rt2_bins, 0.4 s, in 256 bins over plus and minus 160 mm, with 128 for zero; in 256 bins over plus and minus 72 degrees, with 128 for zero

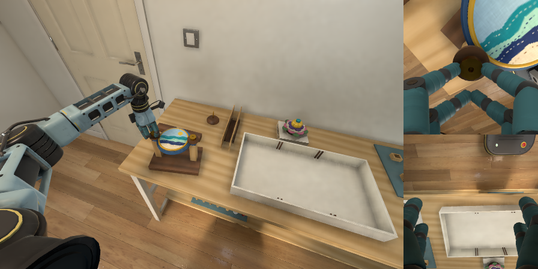R 308 -360 370, 0 0 -100, 0 100 0, 112, tips 19 -66 131, 19 66 131, -19 66 131, -19 -66 131. L 515 399 179, 0 0 -100, -52 -86 0, 21, tips 19 19 131, 19 -19 131, -19 -6 126, -19 7 127. Base. Head 20 46. Camera 129 28 681, 65 24 -72, 34 -94 0

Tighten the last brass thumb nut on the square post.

0 128 128 128 128 128 128 0 128 128 128 128 128 128 128 128 128 128 128 128 136 132 128 128 128 64 240 128 128 128 128 128 128 128 128 128 128 128 128 128 128 128 128 128
